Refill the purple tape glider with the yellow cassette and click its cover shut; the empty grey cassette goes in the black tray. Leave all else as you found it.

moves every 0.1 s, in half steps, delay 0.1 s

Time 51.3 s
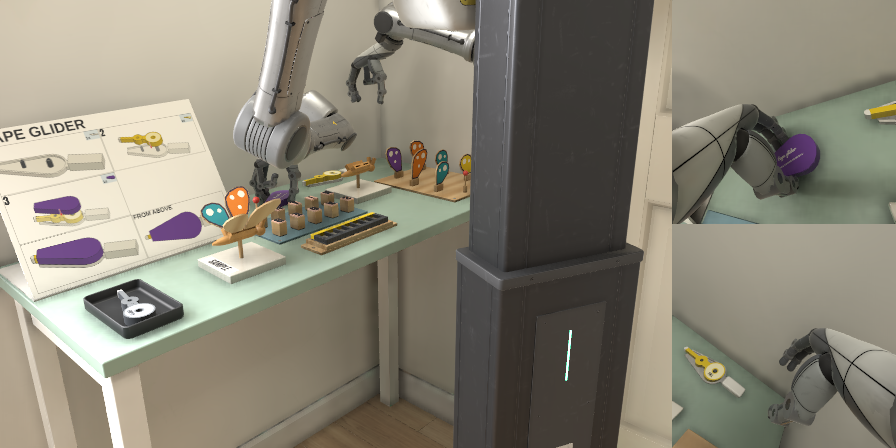C520 R518569676500600500427500568062t512512634i525590635m507590635r489544571e598535598 L461615615500600500594500466048t513482634i526417635m507420635r489457571e471556518

Lt500493500i500503500m500502499
Lt502476496i499511499m500508497r500500498
Lt504462490i498518497m499515494r500500497
Lt504460487i498519496m499519493r500500497
L501494499t504460487i498521495m499522492r500500497
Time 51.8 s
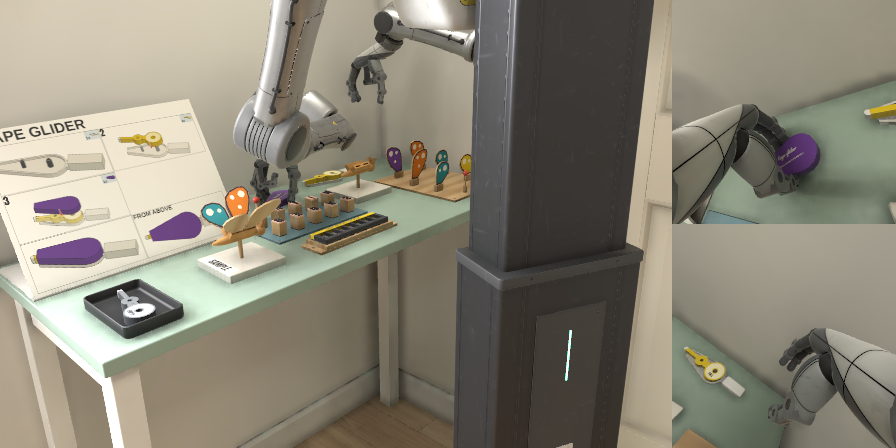C520 R518569676500600500427500568062t512512634i525590635m507590635r489544571e598535598 L461615615500600500594500466043t514479634i525418635m507422635r489457569e471556518

L503476500500502500500t504461487i498522495r500500497e490494507
L506454503t504461487r500500497e487492510
L515430513500504500500t504460486r500499497e493490521
L525416523499506501500t504460486i499520495r500499497e498488533
L535410536499510501500t503460486r500499497
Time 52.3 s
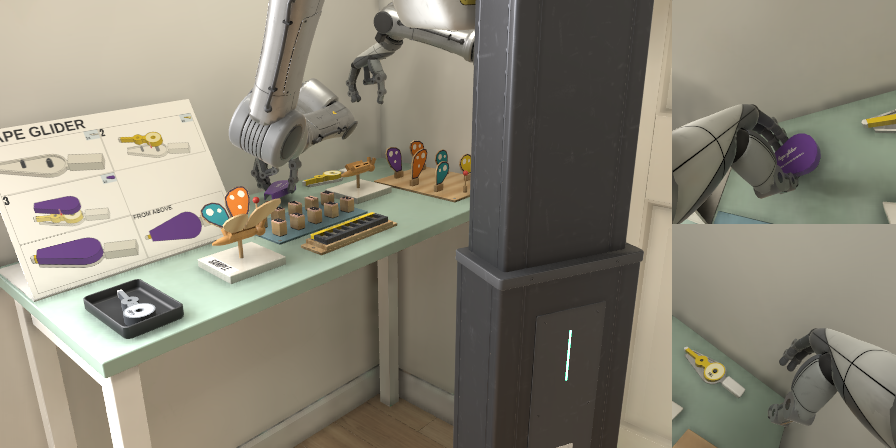C520 R518569676500600500427500568062t512512634i525590635m507590635r489544571e598534598 L462606616500600500593500464042t514479634i525419635m507423635r489456564e469555519

L542418546500514500500t503460486
L550434557500518500500t503460486r500499498
L556454569500524500500t503460486
L557484576500530500500t503460486r500498499
L554512579501532499500t503460486e513470560
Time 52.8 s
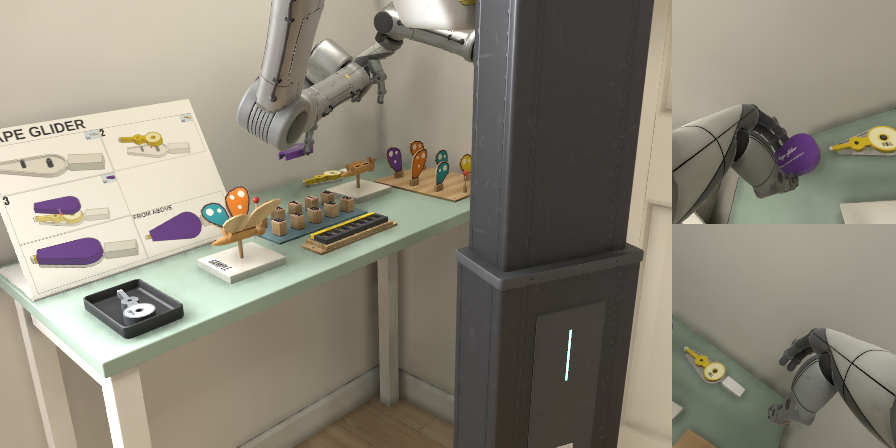C520 R518568676500600500427500568062t512512634i525590635m507590635r489544571e598535598 L474588629500600500587500452042t514479634i526419635m507423635r489455561e471550532

L544540574504532499500t503460486e512474550
L534558567504530499500t503460486e515478541
L528562554504526499500t503460486
L521554544506522497500t503460486
L515540530506514497500t503460486
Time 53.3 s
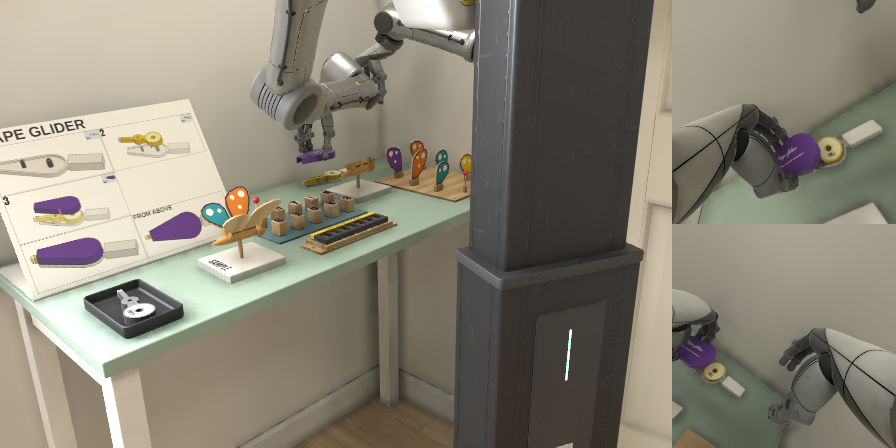C520 R518569676500600500427500568062t512512634i525590635m507590635r489544571e598535598 L484599648500600500571500430042t514479634i526419635m507423635r489453560e476544545

L508526520504508499500t503460486
L507520513501506499500t503460486
L507516510t503460486
L504508507t503460486
L501502501t503460486
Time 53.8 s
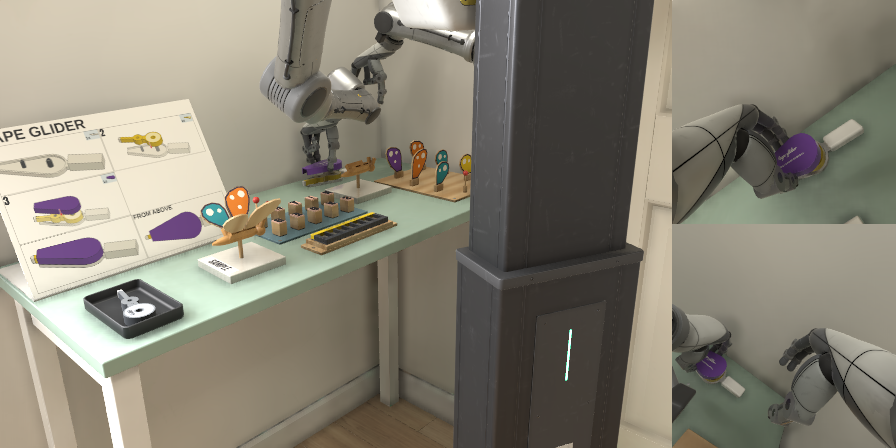C520 R518569676500600500427500568062t512512634i525590635m507590635r489544571e598535598 L487606655501600502565500424042t514479634i526419635m507423635r489453560e480542549

Lt503460486
Lt503460486
Lt503460486
Lt503460486
L500500497t503460486
L501508501t502460486
